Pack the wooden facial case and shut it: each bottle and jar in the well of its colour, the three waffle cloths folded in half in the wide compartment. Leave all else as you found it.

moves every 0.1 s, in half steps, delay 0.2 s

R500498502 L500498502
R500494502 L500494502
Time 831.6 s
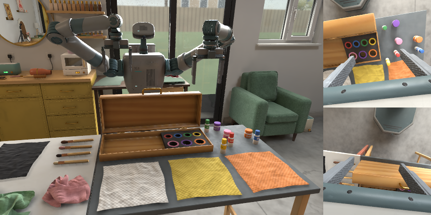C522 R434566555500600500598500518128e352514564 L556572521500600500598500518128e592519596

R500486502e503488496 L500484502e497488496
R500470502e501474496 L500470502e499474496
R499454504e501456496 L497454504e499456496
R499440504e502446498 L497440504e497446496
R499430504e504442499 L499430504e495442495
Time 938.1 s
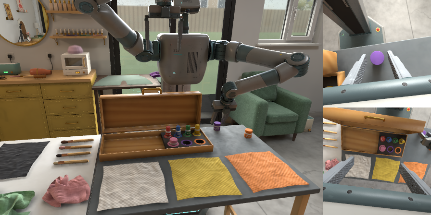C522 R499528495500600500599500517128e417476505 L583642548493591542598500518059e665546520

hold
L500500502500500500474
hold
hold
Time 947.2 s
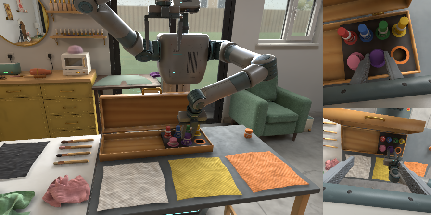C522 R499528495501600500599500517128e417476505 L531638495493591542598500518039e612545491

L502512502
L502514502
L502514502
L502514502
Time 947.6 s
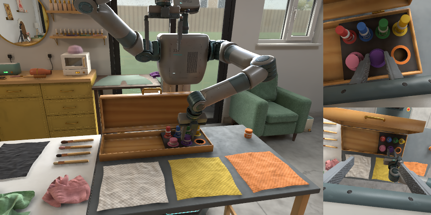C522 R499528495501600500599500517128e417476505 L531640495493591542598500518039e611546491

L502512502
hold
hold
L502498502
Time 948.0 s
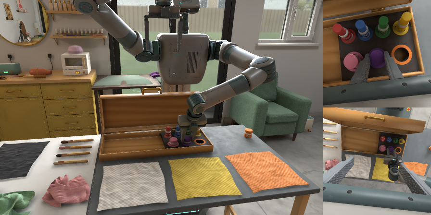C522 R499528495501600500599500517128e417476505 L531643495493591542598500518039e611548491

hold
hold
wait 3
L502498502500500500510
L502498502500500500507
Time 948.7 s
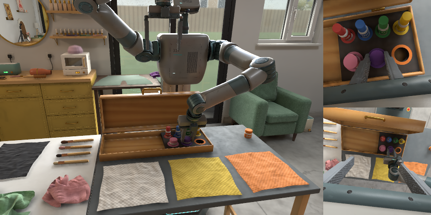C522 R499528495501600500599500517128e417476505 L531643495493591542598500518039e611548491

hold
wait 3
L500490502
L500478502
L502464502
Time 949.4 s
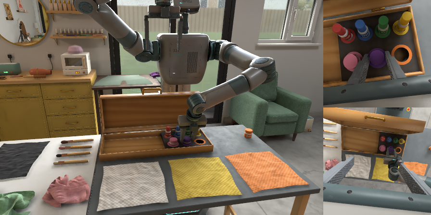C522 R499528495501600500599500517128e417476505 L531643495493591542598500518046e611548491

L508452503
L531446508
L559444513
L586456518
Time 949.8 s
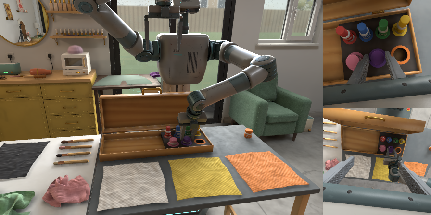C522 R499528495501600500599499517128e417476505 L531638495493591541598500518046e612545491

L602474522e593474529
L608488527e593480533
L609496531500500500503
L609498535
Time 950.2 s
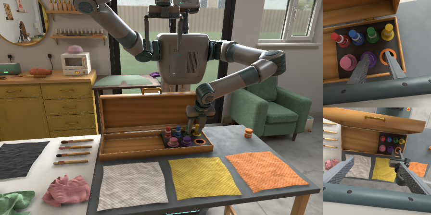C522 R499528495501600500599499517128e417476505 L542631497492591541598500518046e623540494

L610498538500500500504
L612500540
L612500544e592492559
L613500546e591488563
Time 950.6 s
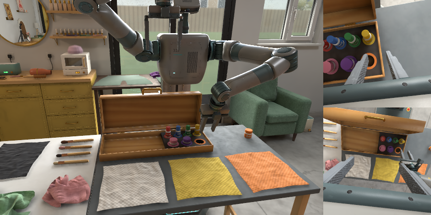C522 R499528495501600500599499517128e417476505 L560631502492591541598500518051e639538501

L613500548502500498504
L611500548
L611502548
L609502545
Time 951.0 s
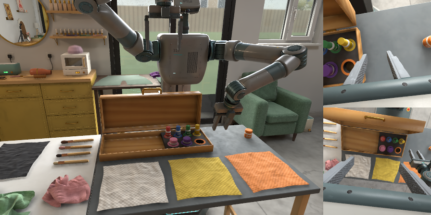C522 R499528495501600500599499517128e417476505 L578631509492591541598501518055e655536511

L609502545500502500503e577492584
L608502543
L606504541
L600510538500500498500
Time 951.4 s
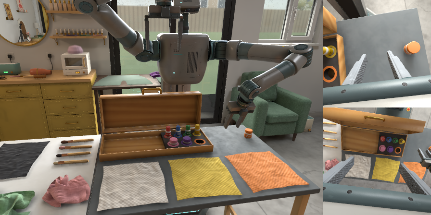C522 R499528495500600500599500517128e417476505 L595631516492591541598500518058e669536524

L595518534
L581526528
L566530522
L548526518
